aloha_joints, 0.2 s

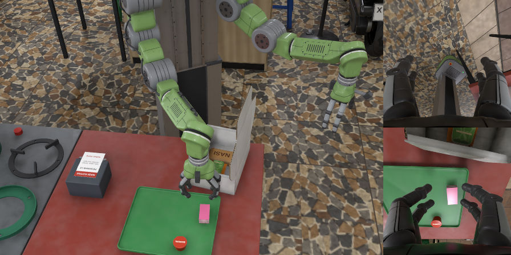R joints -4 -14 66 43 41 -119 -19, 501 -168 85, -2 1 -100, 45 89 0, 58, tips 18 -37 147, 18 37 147, -18 36 146, -18 -36 146. L joints 30 -31 82 53 133 131 -133, 406 386 145, 1 0 -100, 57 -82 0, 126, tips 18 74 147, 18 -74 147, -18 -74 147, -18 74 147. Torso joints 842. Base. Camera 1348 -449 1179, -70 22 -68, 33 94 -4
[0.529, -0.538, 1.439, 0.918, 2.316, 2.283, -2.321, 1.00, 0.018, 0.074, 0.147, 0.018, -0.074, 0.147, -0.018, -0.074, 0.147, -0.018, 0.074, 0.147, -0.064, -0.237, 1.158, 0.752, 0.716, -2.080, -0.333, 0.46, 0.018, -0.037, 0.147, 0.018, 0.037, 0.147, -0.018, 0.036, 0.146, -0.018, -0.036, 0.146, 0.842, 0.000, 0.000, 0.000]

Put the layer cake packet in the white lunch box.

[0.531, -0.542, 1.442, 0.920, 2.316, 2.284, -2.323, 1.00, 0.018, 0.074, 0.147, 0.018, -0.074, 0.147, -0.018, -0.074, 0.147, -0.018, 0.074, 0.147, -0.057, -0.067, 1.016, 0.674, 0.653, -1.982, -0.438, 0.46, 0.018, -0.038, 0.147, 0.018, 0.037, 0.147, -0.018, 0.038, 0.146, -0.018, -0.037, 0.146, 0.842, 0.000, 0.000, 0.000]
